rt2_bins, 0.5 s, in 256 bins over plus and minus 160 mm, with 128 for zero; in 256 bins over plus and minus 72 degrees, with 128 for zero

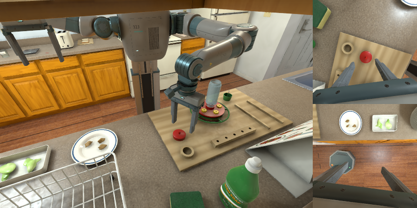R 353 -489 315, 0 0 -100, 0 -100 0, 128. L 645 46 80, -1 0 -100, -82 -58 0, 78. Base. Camera 1059 -147 519, -79 16 -59, 22 98 -3

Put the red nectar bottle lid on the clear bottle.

0 128 128 128 128 128 128 0 129 125 120 129 128 135 99 128 128 128
